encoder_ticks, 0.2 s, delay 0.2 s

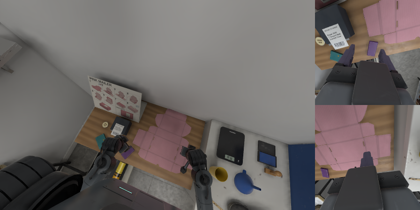R joints -28 11 -18 124 -11 -87 33, 268 -154 960, 12 3 -99, -2 -100 -3, 0. L joints -50 4 -10 133 22 -76 -39, 174 229 960, 12 -1 -99, -44 -90 -4, 74. Torso joints 640. Base. Head 21 69. Camera 212 20 1747, 34 13 -93, 36 -93 0
1732,2174,1847,3457,1924,1056,2422,0,1478,2094,1938,3566,2301,1188,1602,74,640,0,0,2048,2290,2830

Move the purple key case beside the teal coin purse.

1731,2174,1846,3457,1924,1057,2423,0,1477,2095,1938,3566,2302,1188,1602,74,640,8,-8,2071,2290,2830
